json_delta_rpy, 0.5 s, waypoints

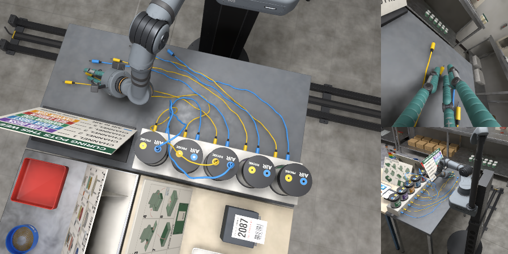R 420 -510 33, -27 -82 -50, -15 -48 86, 24. Base. Camera 769 -69 1058, -20 -1 -98, -19 98 3

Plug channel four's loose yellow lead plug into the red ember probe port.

{"arm": {"position": {"x": 0.0, "y": -4.1, "z": -14.1}, "rotation": {"roll": 0.0, "pitch": 0.0, "yaw": 0.1}}, "base": {"forward": 0.0, "left": -0.1, "turn_left": 0.0}}
